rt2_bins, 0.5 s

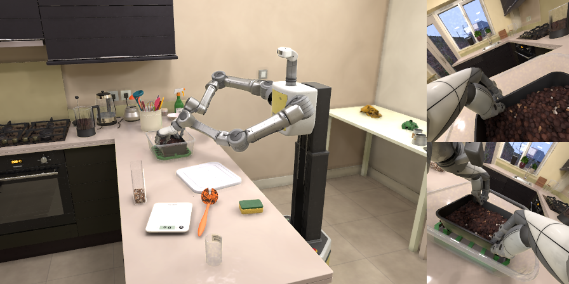R 705 -218 73, 0 23 -97, 99 14 4, 1, tips 17 40 136, 25 56 136, 7 57 137, -11 57 131. L 833 -87 74, 23 -22 -95, -97 -11 -21, 1, tips 17 -40 134, 25 -58 135, 7 -56 136, -11 -55 131. Base. Camera 980 1879 791, -22 -92 -34, -97 24 -2

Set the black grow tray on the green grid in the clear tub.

0 128 128 128 128 128 128 215 127 121 128 127 137 128 128 136 127 128 135 128 128 128 128 128 128 128 217 127 135 128 128 123 128 128 120 127 128 120 128 128 128 128
